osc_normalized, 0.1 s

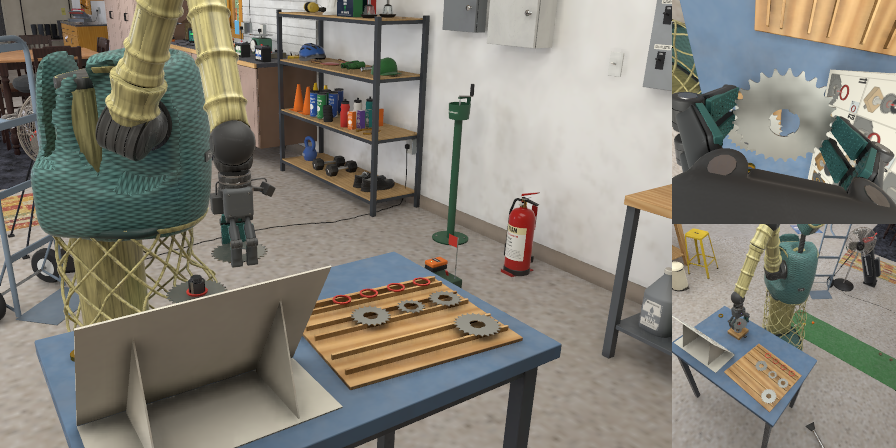R 436 -561 202, 1 0 -100, 42 -91 1, 109. Base. Camera 772 -1744 716, -11 93 -35, 99 12 1

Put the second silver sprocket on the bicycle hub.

[-0.149, 0.004, -0.055, 0.001, -0.001, -0.009, -0.76, 0.000, 0.000, 0.000]
